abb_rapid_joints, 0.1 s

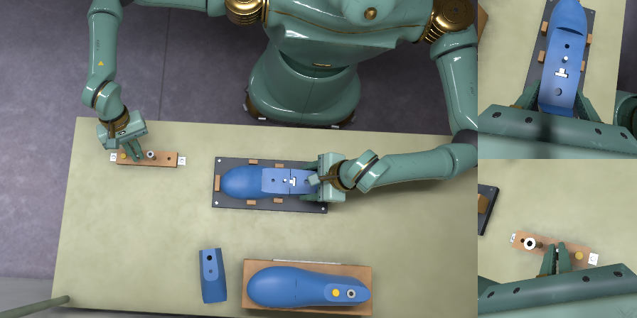R joints 102 94 -74 105 -99 78 -42, 543 -478 38, 45 25 -85, 49 -87 0, 6. L joints 105 20 -72 96 -117 92 -39, 566 -39 52, 4 -49 -87, -100 -7 -1, 65. Torso joints 107. Base. Camera 747 -176 1114, -20 -4 -98, -12 99 -1
T_ROB_R: MoveAbsJ [102.4,94.2,-74.4,104.8,-99.4,77.8,-42.3], vmax, fine, tool0;
T_ROB_R: g_MoveTo 6.4;
T_ROB_L: MoveAbsJ [105.3,20.1,-71.7,96.5,-116.9,92.4,-39.0], vmax, fine, tool0;
T_ROB_L: g_MoveTo 64.7;
Set_torso [106.7];
Set_base [0.0,0.0,0.0];

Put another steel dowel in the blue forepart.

T_ROB_R: g_MoveTo 0.0;
T_ROB_L: MoveAbsJ [104.8,20.2,-71.9,96.6,-117.0,92.1,-39.1], vmax, fine, tool0;
T_ROB_L: g_MoveTo 54.7;
